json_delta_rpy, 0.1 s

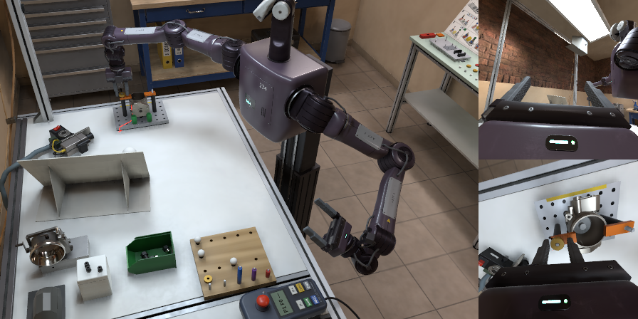R 358 -717 150, 0 0 -100, -91 42 1, 35. L 249 443 320, 45 -69 57, -84 -55 0, 110. Base. Camera 951 1020 1282, -45 -61 -65, -82 57 3

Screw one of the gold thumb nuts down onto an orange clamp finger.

{"right": {"rotation": {"roll": 0.1, "pitch": 0.0, "yaw": 11.1}}}
